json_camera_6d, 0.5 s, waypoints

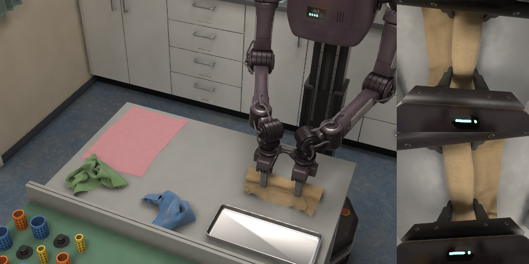R 231 159 1750, 2 79 62, -40 57 -72, 47. L 337 186 1712, 1 79 62, 40 -57 72, 46. Base. Camera 2069, -1 -78 -62
{"right": {"position": [0.231, 0.159, 1.750], "rotation": [0.917, 0.235, -0.323, -0.399, 0.571, -0.718], "gripper": 0.047}, "left": {"position": [0.337, 0.186, 1.712], "rotation": [-0.917, -0.241, 0.319, 0.399, -0.569, 0.719], "gripper": 0.046}, "base": [0.000, 0.000, 0.000]}

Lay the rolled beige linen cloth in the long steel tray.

{"right": {"position": [0.231, 0.160, 1.751], "rotation": [0.917, 0.239, -0.318, -0.398, 0.575, -0.715], "gripper": 0.040}, "left": {"position": [0.337, 0.188, 1.714], "rotation": [-0.916, -0.240, 0.320, 0.400, -0.570, 0.717], "gripper": 0.042}, "base": [0.000, 0.000, 0.000]}
